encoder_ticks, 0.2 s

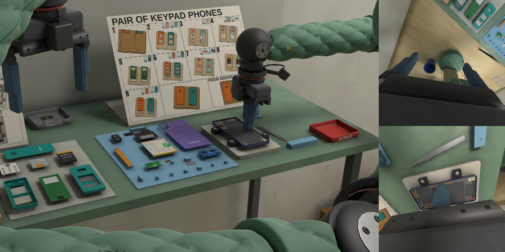R joints 107 66 -100 129 -81 89 -4, 588 -293 35, 0 1 -100, -92 39 1, 0. L joints 120 65 -83 120 -61 112 -118, 550 327 302, 0 0 -100, 0 -100 0, 110. Torso joints 489. Camera -111 798 604, 58 -71 -41, -77 -64 3
3267,2794,905,3512,1123,3064,1998,0,3408,2783,1109,3412,1359,3321,706,110,489

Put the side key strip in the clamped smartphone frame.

3270,2792,908,3510,1128,3067,1998,0,3408,2782,1109,3412,1359,3321,706,110,489
